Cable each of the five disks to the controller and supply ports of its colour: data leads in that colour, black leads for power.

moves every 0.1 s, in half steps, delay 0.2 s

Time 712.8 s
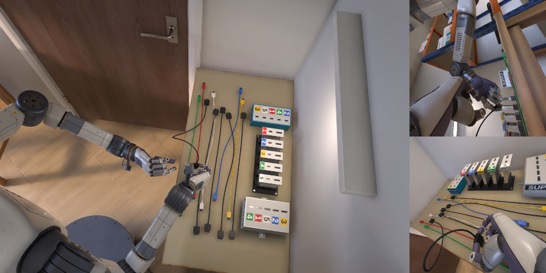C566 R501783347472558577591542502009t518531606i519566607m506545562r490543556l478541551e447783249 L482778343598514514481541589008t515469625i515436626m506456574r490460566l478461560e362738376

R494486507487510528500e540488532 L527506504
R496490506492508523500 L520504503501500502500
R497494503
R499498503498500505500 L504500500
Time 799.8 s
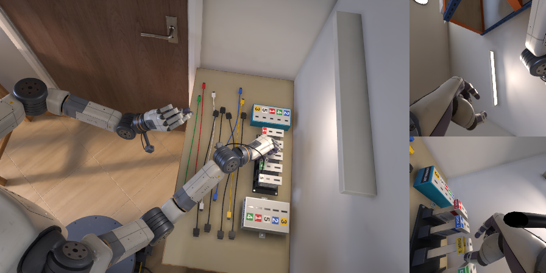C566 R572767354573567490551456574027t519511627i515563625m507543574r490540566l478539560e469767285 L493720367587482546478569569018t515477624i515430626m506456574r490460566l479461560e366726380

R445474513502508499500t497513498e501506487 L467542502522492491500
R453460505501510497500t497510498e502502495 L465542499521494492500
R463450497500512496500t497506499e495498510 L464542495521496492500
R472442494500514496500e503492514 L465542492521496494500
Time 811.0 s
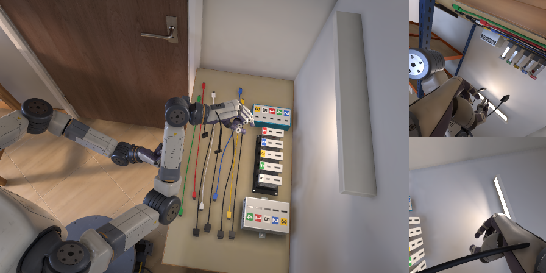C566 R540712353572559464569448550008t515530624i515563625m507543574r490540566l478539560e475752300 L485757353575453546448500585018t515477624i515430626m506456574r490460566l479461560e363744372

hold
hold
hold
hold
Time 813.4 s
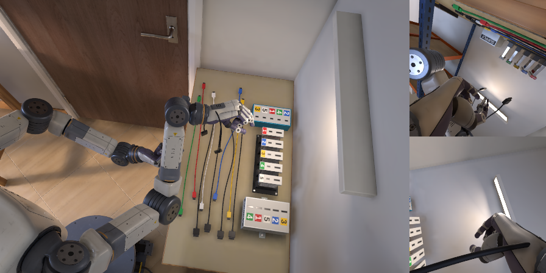C566 R540712353572559464569448550008t515530624i515563625m507543574r490540566l478539560e475752300 L485757353575453546448500585018t515477624i515430626m506456574r490460566l479461560e363744372

hold
hold
hold
hold
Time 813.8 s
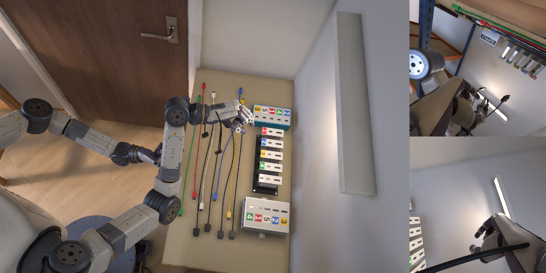C566 R540712353572559464569448550008t515530624i515563625m507543574r490540566l478539560e475752300 L485757353575453546448500585018t515477624i515430626m506456574r490460566l479461560e363744372

hold
hold
hold
hold
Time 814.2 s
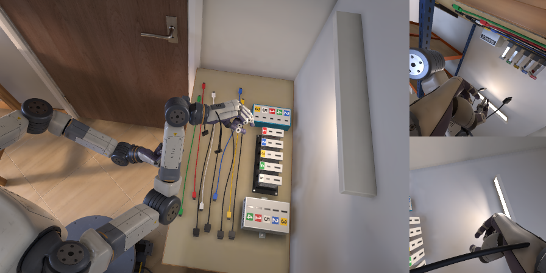C566 R540712353572559464569448550008t515530624i515563625m507543574r490540566l478539560e475752300 L485757353575453546448500585018t515477624i515430626m506456574r490460566l479461560e363744372

hold
hold
hold
hold
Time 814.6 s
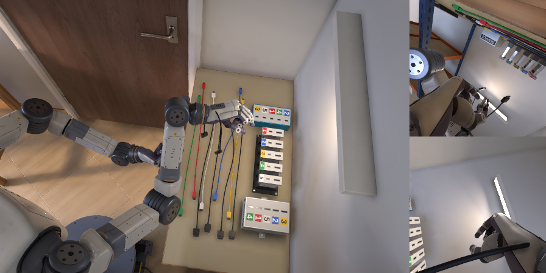C566 R540712353572559464569448550008t515530624i515563625m507543574r490540566l478539560e475752300 L485757353575453546448500585018t515477624i515430626m506456574r490460566l479461560e363744372

hold
hold
hold
hold
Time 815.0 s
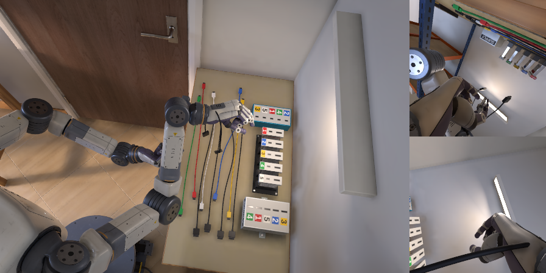C566 R540712353572559464569448550008t515530624i515563625m507543574r490540566l478539560e475752300 L485757353575453546448500585018t515477624i515430626m506456574r490460566l479461560e363744372

hold
hold
hold
hold
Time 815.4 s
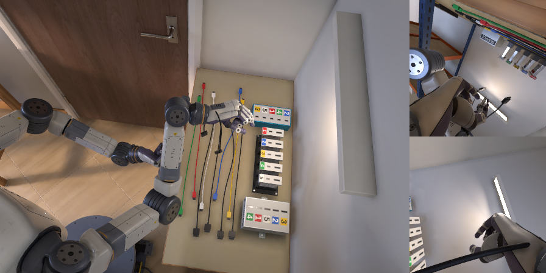C566 R540712353572559464569448550008t515530624i515563625m507543574r490540566l478539560e475752300 L485757353575453546448500585018t515477624i515430626m506456574r490460566l479461560e363744372

hold
hold
hold
hold
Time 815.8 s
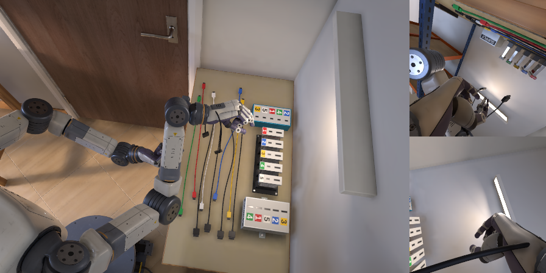C566 R540712353572559464569448550008t515530624i515563625m507543574r490540566l478539560e475752300 L485757353575453546448500585018t515477624i515430626m506456574r490460566l479461560e363744372

hold
hold
hold
hold
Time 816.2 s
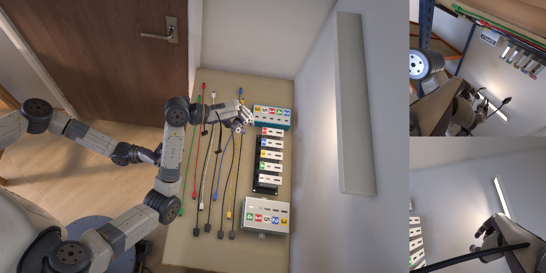C566 R540712353572559464569448550008t515530624i515563625m507543574r490540566l478539560e475752300 L485757353575453546448500585018t515477624i515430626m506456574r490460566l479461560e363744372

hold
hold
hold
hold
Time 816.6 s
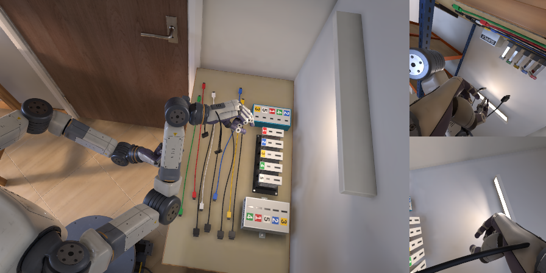C566 R540712353572559464569448550008t515530624i515563625m507543574r490540566l478539560e475752300 L485757353575453546448500585018t515477624i515430626m506456574r490460566l479461560e363744372

L511506506500502500500
L525514514501504497500
L542522525500506496500
L552524529502508495500
